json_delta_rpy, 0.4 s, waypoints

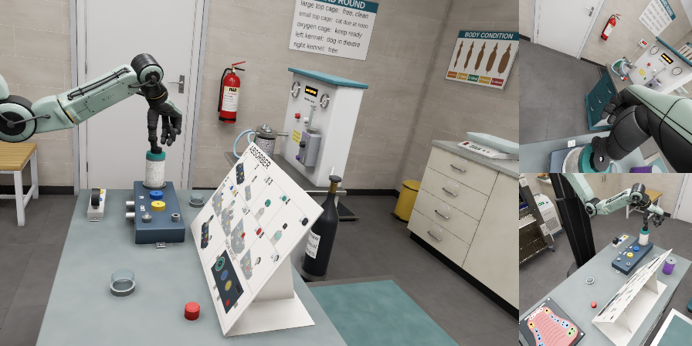R 447 487 179, 0 -1 -100, 2 100 -1, 41, tips 25 28 148, 30 88 150, 8 88 150, -13 49 80. Base. Camera 1038 -528 524, -23 92 -33, 95 29 15

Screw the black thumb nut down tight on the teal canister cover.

{"arm": {"position": {"x": 25.0, "y": -0.6, "z": -0.4}, "rotation": {"roll": 0.3, "pitch": -0.1, "yaw": 0.2}, "thumb": {"thumb_x": -8.8, "thumb_y": -0.9, "thumb_z": -0.8}, "index": {"index_x": 0.0, "index_y": -0.3, "index_z": 0.1}, "middle": {"middle_x": 0.0, "middle_y": 0.1, "middle_z": 0.0}, "ring": {"ring_x": 0.0, "ring_y": 0.2, "ring_z": -0.5}}}
